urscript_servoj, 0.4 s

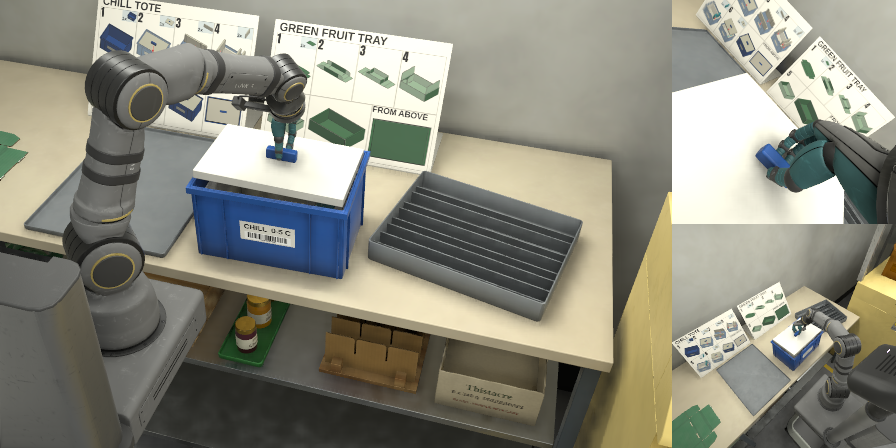R joints 46 10 19 105 20 46 -43, 460 -148 1067, -17 6 -98, 98 8 -16, 10, tips 14 29 104, 20 52 103, 3 51 102. Torso joints 593. Base. Camera -684 -558 1885, 75 19 -63, 27 -96 2
servoj([0.8068, 0.1800, 0.3331, 1.8259, 0.3485, 0.7967, -0.7420])
rq_move(222)
set_thumb([0.014, 0.029, 0.104])
set_index([0.020, 0.052, 0.103])
set_middle([0.003, 0.051, 0.102])
set_torso([0.593])
set_base([0.000, 0.000, 0.0000])

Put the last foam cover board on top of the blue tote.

servoj([0.8168, 0.1694, 0.3430, 1.9137, 0.3957, 0.6779, -0.8123])
rq_move(255)
set_thumb([0.014, 0.047, 0.097])
set_index([0.018, 0.044, 0.100])
set_middle([0.004, 0.043, 0.098])
